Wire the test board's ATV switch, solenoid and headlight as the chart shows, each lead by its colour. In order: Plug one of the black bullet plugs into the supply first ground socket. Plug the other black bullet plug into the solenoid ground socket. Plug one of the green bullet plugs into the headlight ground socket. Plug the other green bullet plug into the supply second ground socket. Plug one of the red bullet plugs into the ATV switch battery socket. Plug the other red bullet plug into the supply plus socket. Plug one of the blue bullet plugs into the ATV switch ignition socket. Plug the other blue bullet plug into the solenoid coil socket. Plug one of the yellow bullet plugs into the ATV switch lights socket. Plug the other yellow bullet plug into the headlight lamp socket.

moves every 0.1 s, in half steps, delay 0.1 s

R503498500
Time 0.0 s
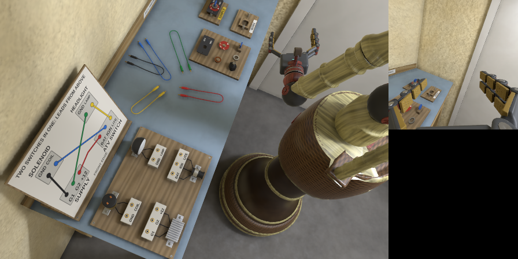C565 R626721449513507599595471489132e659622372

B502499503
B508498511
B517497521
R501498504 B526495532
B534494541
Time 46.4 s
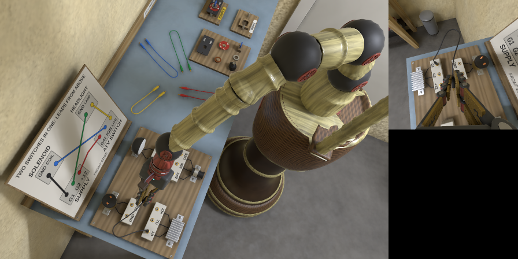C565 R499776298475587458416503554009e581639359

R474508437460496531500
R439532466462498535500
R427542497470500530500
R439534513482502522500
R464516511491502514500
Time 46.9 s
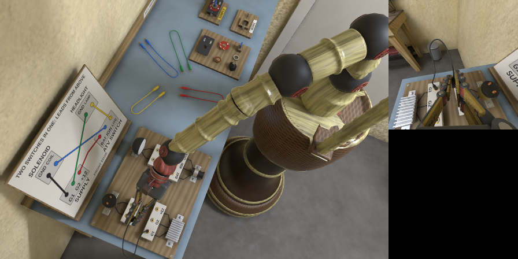C565 R489781286459563434414498551009e587665363

R486506508
R498498504
R501494501
hold
R501496501499500501500
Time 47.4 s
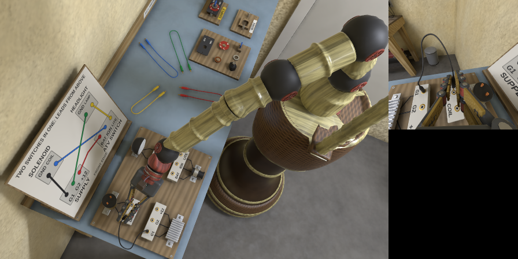C565 R484784288455557432415494552009e587673365

R501496501
hold
hold
hold
hold
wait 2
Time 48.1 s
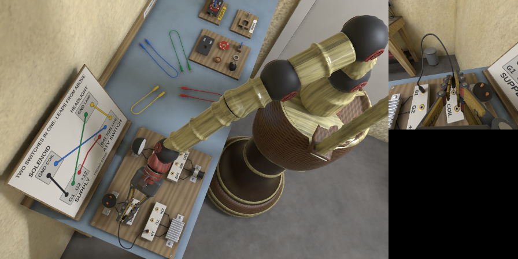C565 R483784288454557431415494552009e587673365

hold
R504504502
R504512502
R504516502
R503512500
R504508502
R506508503
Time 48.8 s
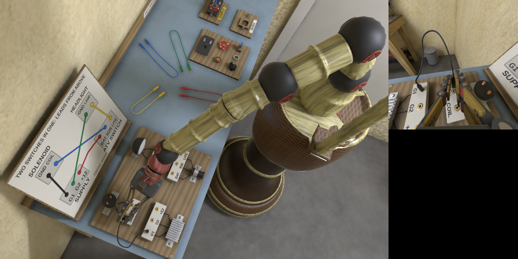C565 R483787288455557431415494552009e586676365

R505504506
R509502510
R511500515
R515500519
R515500519
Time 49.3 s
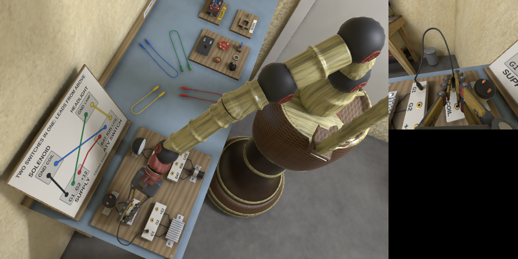C565 R484788288454556431415494552009e587677365

R516502521
R513504518
R511508512
R508514509
R508522506
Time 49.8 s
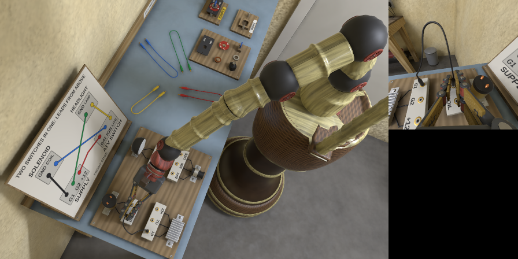C565 R485788291454555431415494552009e587676367

R510526507
R510528507
R510524507
hold
hold
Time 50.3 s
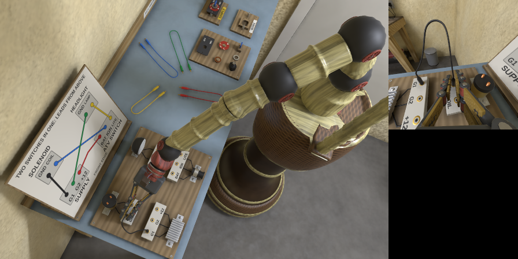C565 R485790291454554430415494552009e587679367

hold
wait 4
R506510503
R504500502506502497512
R503496500
hold
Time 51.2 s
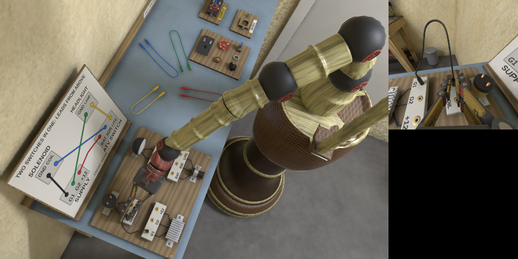C565 R485790291454556431415494552009e587678366

hold
hold
R503494503500500500500
R505492506
R511482515
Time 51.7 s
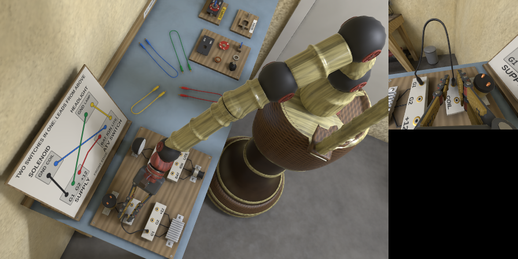C565 R485790291454557432415494552021e587677366

R520468528e516484515
R535450547
R545432561
R548414567504500496500
R544404566512498492500
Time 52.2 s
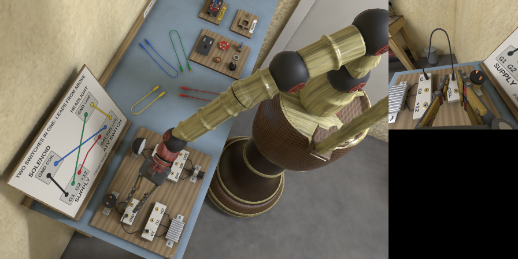C565 R491782299454557432415494552021e594668372

R538392560522498488500
R536388560530496486500
R534400575543486491500
R534424599552472498500
R533458622559454508500
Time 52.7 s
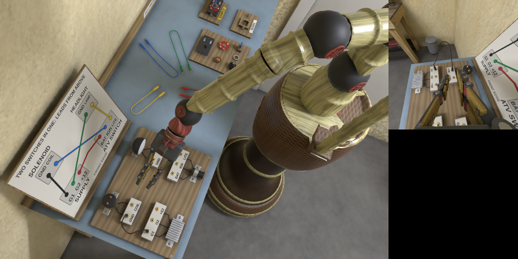C565 R500757316461573444413490548021e602636378

R530484633560440515500
R528502634557428521500
R525506631551422523500
R527510627549416523500
R527510624546414523500
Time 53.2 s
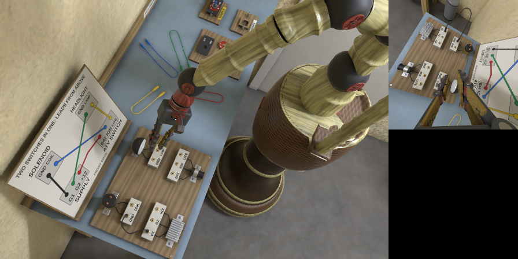C565 R507753347471589466407466490021e605621385

R527512622543412523500
R526512617540412520500
R525514616539412519500
R523514614536410519500
R523516614536410519500
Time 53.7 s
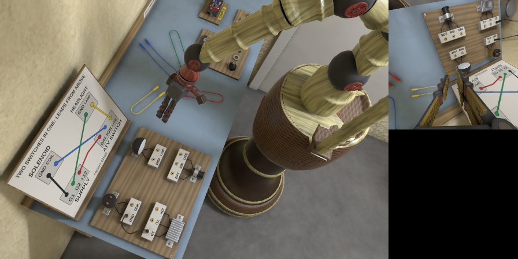C565 R513756377473594478450467420021e610621393

R525516613536410516500
R523516611536410516500e496508531
R523518611535408514500e493508534
R523524611535408511500
R526530612534408507500
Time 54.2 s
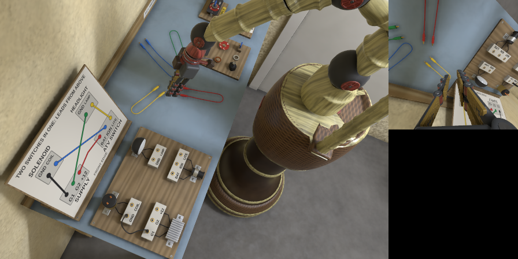C565 R519761405473595485527493404021e613623402

R523530611534408504500
R523536611532406503500
R523546611531406499500
R526556612530408494500
R524566609526412490500
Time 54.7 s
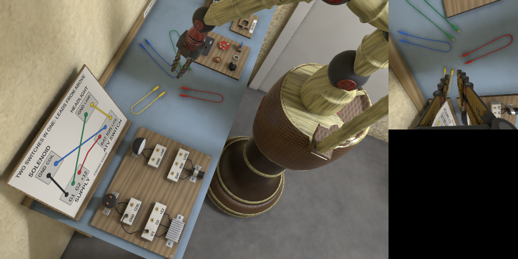C565 R525770432479597492588515454021e611630411

R522574601522416485500
R519578586516430482500
R517574569512444481500
R514556544508462485500
R510534529506478489500
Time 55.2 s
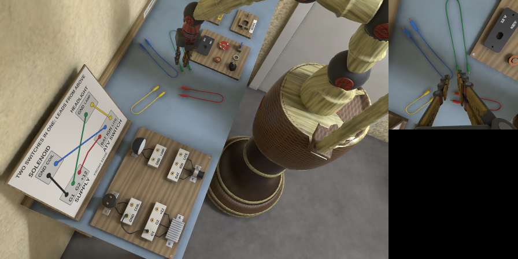C565 R529789455495600498598505519021e599644424

R507514513504490496500
hold
hold
R500496500500500500500
hold
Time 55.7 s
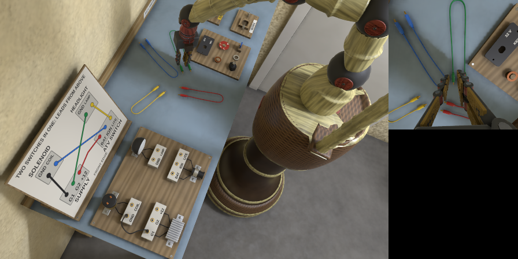C565 R531794459500600500596500530021e595648426

R501498501
hold
hold
hold
hold
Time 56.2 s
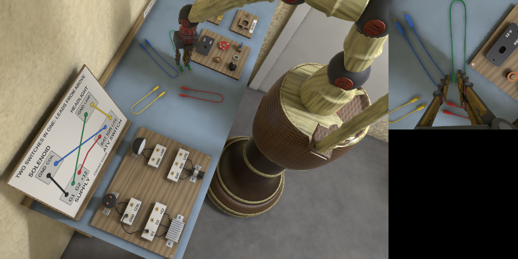C565 R530794459500600500596500530021e595648426

hold
R503510500
R503524500
R503534500
R501532501
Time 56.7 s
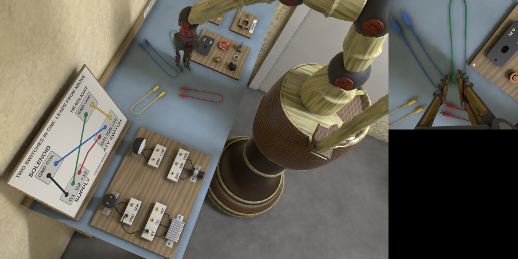C565 R530797459500600500596500530021e594650426

R504524499
R504514499
R503504500
hold
hold
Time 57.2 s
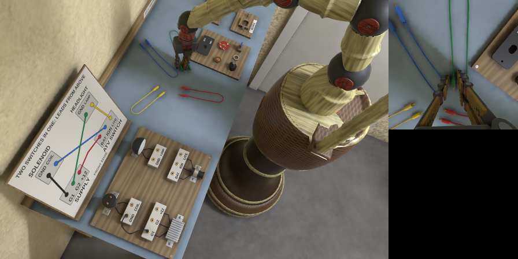C565 R530802459500600500596500530021e592654427

R503502500500500500479
hold
hold
hold
hold
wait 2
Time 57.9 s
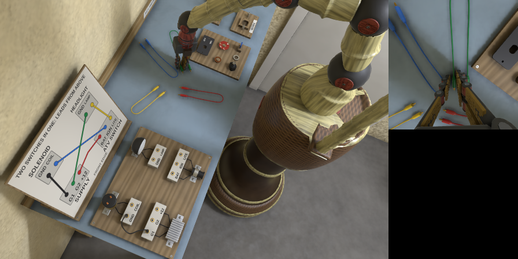C565 R530802459500600500596500530012e592654427

hold
hold
hold
hold
hold
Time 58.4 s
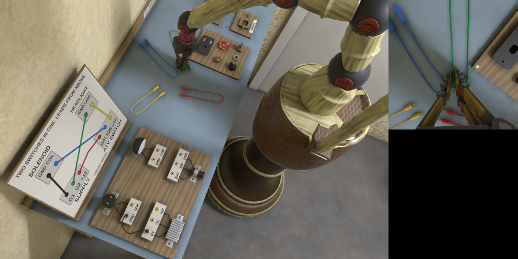C565 R530802459500600500596500530009e592654427

R504480499500502500500
R503460494499508501500e512486492
R493440471498534504500e518470478
R491438443494564505500e518468467
R482444424493586507500
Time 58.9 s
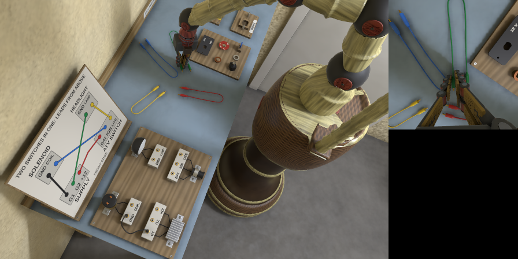C565 R530796457499600499598501520009e595650425

R480460416490594507500
R477468415487596507500
R475468417486596508500
R478468417483598508500
R480468416481598506500
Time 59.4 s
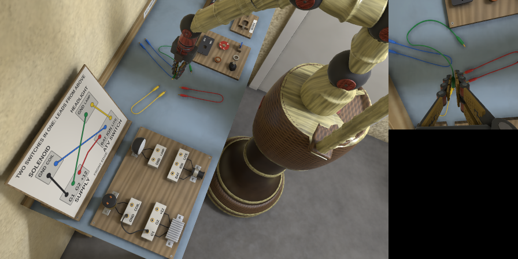C565 R524786436490599496583506444009e599641415

R481468414479596503500
R481468414476596503500
R480470416473596503500
R481470417473594503500
R481470417470594503500
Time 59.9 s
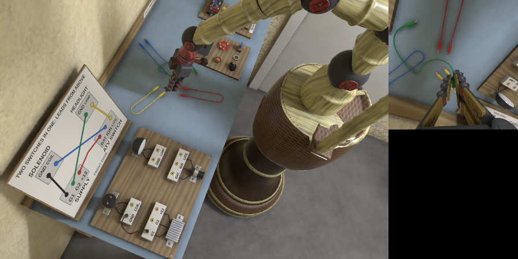C565 R518779415481598490513493401009e602634406

R482472416466592501500e507488472
R484474414463592498500e505494473
R484476414462590500500
R484476414459590500500
R487482414455588498500
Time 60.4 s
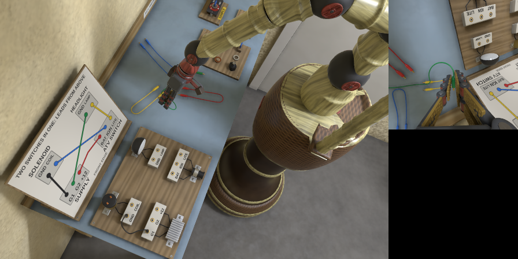C565 R513773393470594484439468428009e605630399

R488482413452586498500
R490488412448584496500
R495498412442580499500
R497504414438576500500
R498510423442562499500
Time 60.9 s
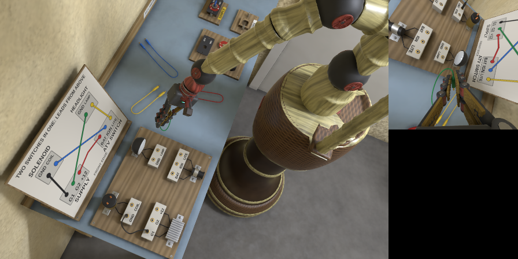C565 R510771370456586473411455504009e610632392

R496512433448550499500
R493516439452542498500
R489530434446542498500
R482542427439542496500e440550479
R481546438446534498500e434554479
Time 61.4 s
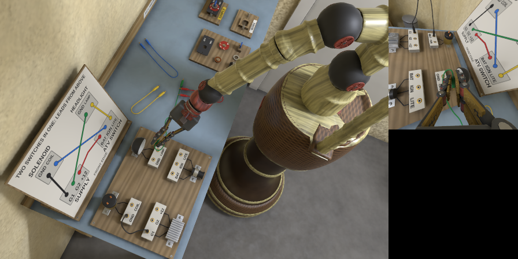C565 R507776350441569458427477565009e610647387

R482536457462522500500e440546485
R491522476476510500500e452532489
R498510489487504501500
R500502497
R503498500499500501500
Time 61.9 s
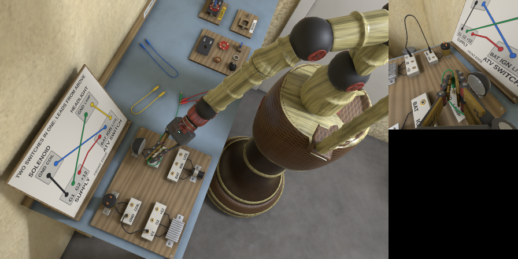C565 R503784342435558450437497578009e602654385

hold
hold
hold
hold
hold
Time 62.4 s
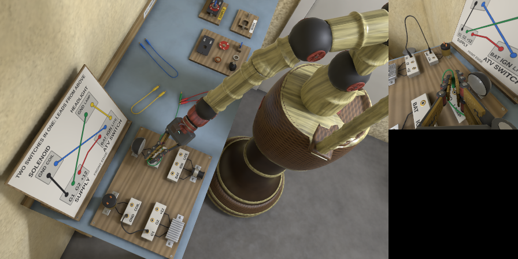C565 R503784342435557450437497578009e601654385

hold
hold
hold
hold
hold
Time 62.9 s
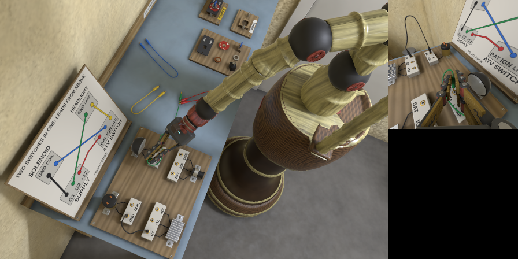C565 R503784342435557450437497578009e601654385

hold
R501506501
R499514501
R499518501
R500512503
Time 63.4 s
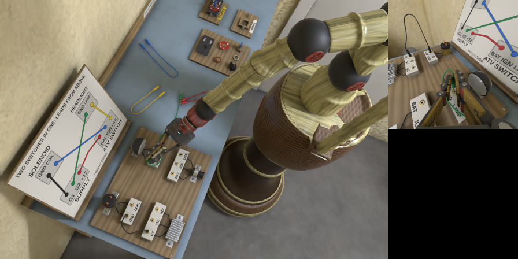C565 R503786342435558450437497578009e600656385

R503508503
R506508503
R507506505
R511506506
R515502511
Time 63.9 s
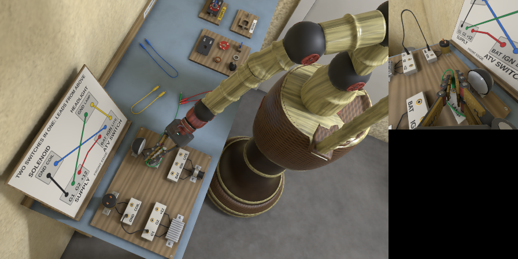C565 R503789342435557450437497578009e599658385

R521500514
R525498518
R528500518
R522506515
R514510509
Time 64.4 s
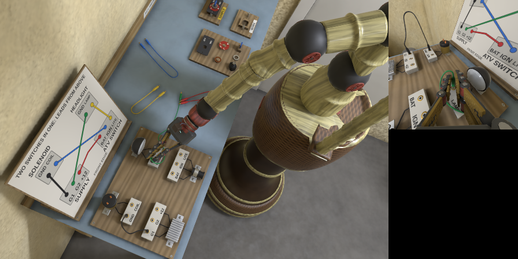C565 R505788344434556449437497578009e601657386

R510516505
R508522503
R508526503
R510524505
R510526505
